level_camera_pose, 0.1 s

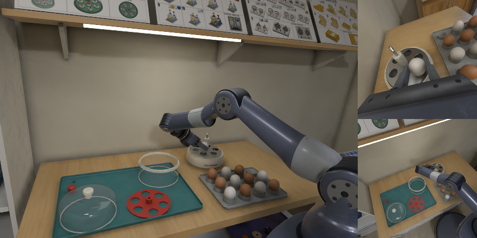R 147 433 1005, 76 58 31, 38 0 -92, 42. Base. Camera 540, 2 29 96, 100 -7 0
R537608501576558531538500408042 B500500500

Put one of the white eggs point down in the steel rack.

R537608502575559532539501408036
